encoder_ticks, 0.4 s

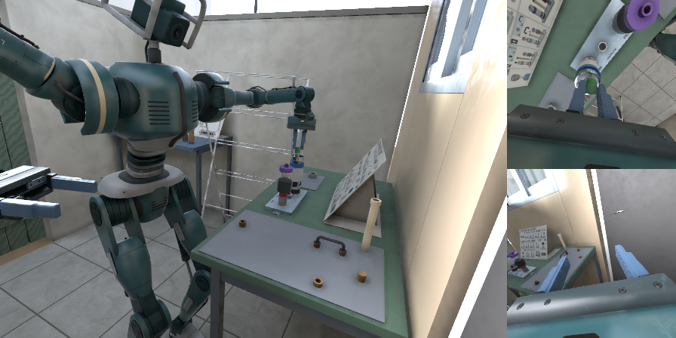R joints -9 128 -64 130 71 76 3, 319 -362 265, 82 57 -4, 57 -82 0, 80. L joints 99 99 -91 116 93 -97 -39, 312 467 221, 1 -1 -100, -83 -55 0, 20. Torso joints 402. Base. Camera 767 -505 458, -54 78 -31, 81 59 7
1950,3508,1319,3525,2858,2914,2082,80,3177,3176,1010,3370,3103,945,1600,20,402,0,0,2048

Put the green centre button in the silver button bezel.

1950,3508,1319,3525,2858,2914,2082,80,3169,3188,1010,3356,3094,949,1574,0,402,0,0,2048
